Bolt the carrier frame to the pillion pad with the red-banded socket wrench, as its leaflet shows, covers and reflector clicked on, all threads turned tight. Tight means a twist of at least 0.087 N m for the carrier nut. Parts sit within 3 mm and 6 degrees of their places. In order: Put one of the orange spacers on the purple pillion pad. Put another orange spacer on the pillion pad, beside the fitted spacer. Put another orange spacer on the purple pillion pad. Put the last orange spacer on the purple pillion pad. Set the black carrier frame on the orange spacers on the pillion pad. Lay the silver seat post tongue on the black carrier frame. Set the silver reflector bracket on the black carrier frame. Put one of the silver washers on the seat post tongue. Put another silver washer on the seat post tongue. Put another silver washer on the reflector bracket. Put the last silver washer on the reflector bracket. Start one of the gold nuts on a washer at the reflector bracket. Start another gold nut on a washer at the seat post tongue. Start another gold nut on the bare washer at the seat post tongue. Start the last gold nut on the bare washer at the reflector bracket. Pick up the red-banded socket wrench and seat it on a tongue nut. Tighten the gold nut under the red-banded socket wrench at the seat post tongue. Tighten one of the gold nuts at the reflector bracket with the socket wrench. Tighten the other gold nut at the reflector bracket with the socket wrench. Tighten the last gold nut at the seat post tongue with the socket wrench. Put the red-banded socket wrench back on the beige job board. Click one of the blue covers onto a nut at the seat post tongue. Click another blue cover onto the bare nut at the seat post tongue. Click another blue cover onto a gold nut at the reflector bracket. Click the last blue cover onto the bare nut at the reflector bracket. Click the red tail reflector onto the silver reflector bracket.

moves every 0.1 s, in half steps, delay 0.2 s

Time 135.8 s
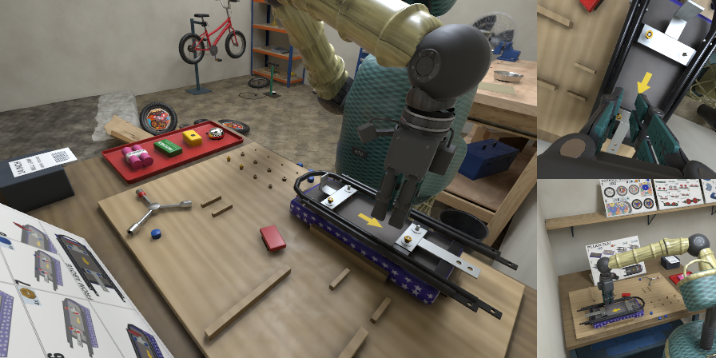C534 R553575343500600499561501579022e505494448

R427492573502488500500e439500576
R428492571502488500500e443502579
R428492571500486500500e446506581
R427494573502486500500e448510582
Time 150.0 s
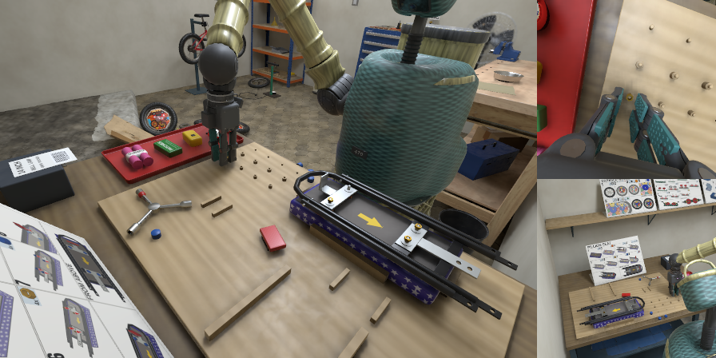C534 R474595415501600500570500429022e490478518

hold
R500500500
R500500500500500500497
R500500500500500500505
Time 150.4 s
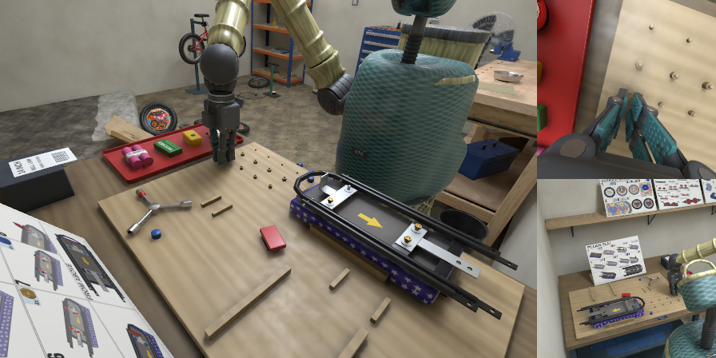C534 R474595415500600500570500429010e491478518

hold
hold
hold
hold
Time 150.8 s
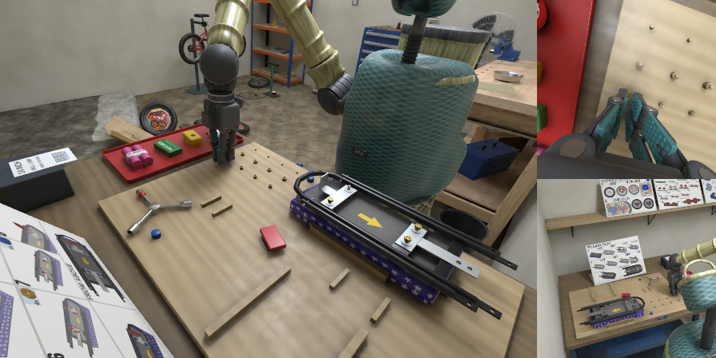C534 R474595415500600500570500429009e491478518

R505482497
R509464493e505496511
R524456485500496500500e509492505
R538458473500494498500
R556462457500492500500
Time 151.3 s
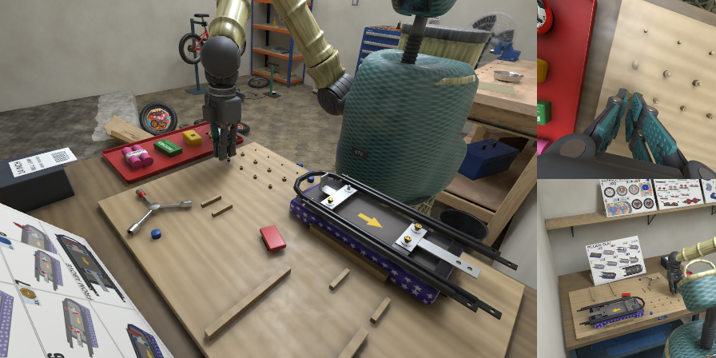C534 R476590414500600500571500429009e492477519

R570468449500492500500
R576472446500492500500e526486457
R579472442500490498500e522488457
R579470442498490498500e526488455
